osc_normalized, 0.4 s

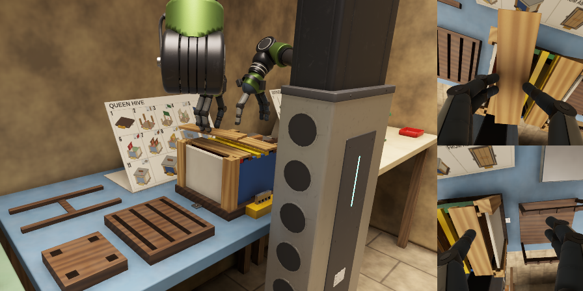R 293 -186 214, -1 1 -100, 2 -100 -1, 118, tips 0 -68 146, 12 67 147, -12 67 147. L 257 26 226, -1 3 -100, 24 -97 -4, 38, tips 0 29 145, 12 -26 146, -12 -26 146. Base. Camera -465 643 455, 71 -64 -29, -66 -75 3

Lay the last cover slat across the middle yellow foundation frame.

[0.000, 0.000, 0.000, 0.000, 0.000, 0.000, -0.86, 0.000, 0.000, 0.000, 0.000, 0.000, 0.000, 0.000, 0.000, 0.000, -0.135, -0.219, -0.118, -0.013, -0.019, -0.212, 0.62, 0.000, 0.000, 0.000, 0.000, 0.000, 0.000, 0.000, 0.000, 0.000, 0.000, 0.000, 0.000]
